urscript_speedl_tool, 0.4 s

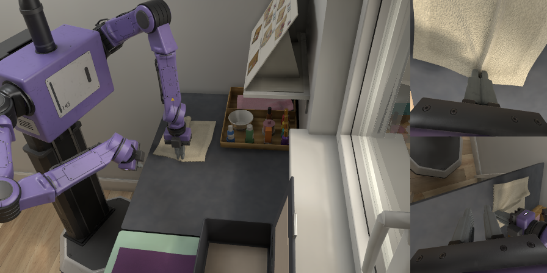R -298 949 980, 9 82 57, 13 -58 81, 22. L -166 1047 1103, 0 100 0, 99 0 -16, 5. Base. Camera 1829, -5 66 75, 100 7 0

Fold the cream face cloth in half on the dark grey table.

speedl(in_tool([0.000, 0.000, 0.000, 0.00, 0.00, 0.00]), a=5) # right
rq_move(194) # right
speedl(in_tool([-0.098, 0.000, 0.003, 0.00, 0.00, 0.00]), a=5) # left
rq_move(245) # left
set_base([0.000, 0.000, 0.000])
